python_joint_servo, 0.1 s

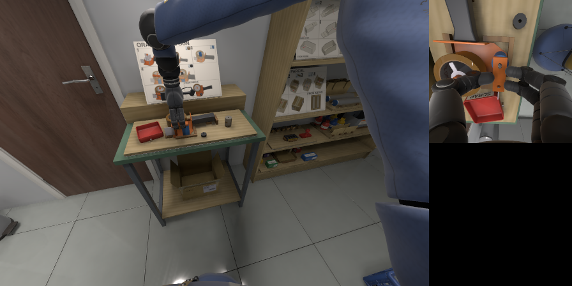R joints 125 2 -110 95 -68 32 -11, 689 185 83, 0 0 -100, -97 -26 0, 18, tips 0 -23 159, 15 18 160, -15 18 161. Torso joints 447. Base. Camera 140 2 451, 75 3 -66, 4 -100 0
arm.servo_j([2.174, 0.036, -1.917, 1.665, -1.189, 0.564, -0.199])
arm.gripper.move(0.018)
arm.move_thumb(0.000, -0.023, 0.159)
arm.move_index(0.015, 0.018, 0.160)
arm.move_middle(-0.015, 0.018, 0.161)
torso.move(0.447)
base.move(0.000, 0.000, 0.000)

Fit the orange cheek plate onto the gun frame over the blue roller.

arm.gripper.move(0.022)
arm.move_thumb(0.000, -0.026, 0.159)
arm.move_index(0.015, 0.020, 0.161)
arm.move_middle(-0.015, 0.020, 0.161)
